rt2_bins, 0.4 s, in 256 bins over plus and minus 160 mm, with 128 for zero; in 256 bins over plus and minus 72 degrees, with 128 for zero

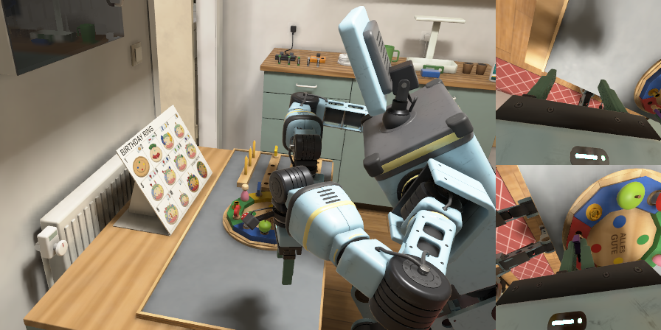R 382 40 99, -1 0 -100, 100 1 -1, 9. L 391 353 150, 0 1 -100, 26 -96 -1, 80. Base. Camera 330 1111 781, 18 -88 -45, -98 -21 3

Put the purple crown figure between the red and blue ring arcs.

0 129 128 125 128 128 128 255 128 128 128 128 128 128 70 128 128 128
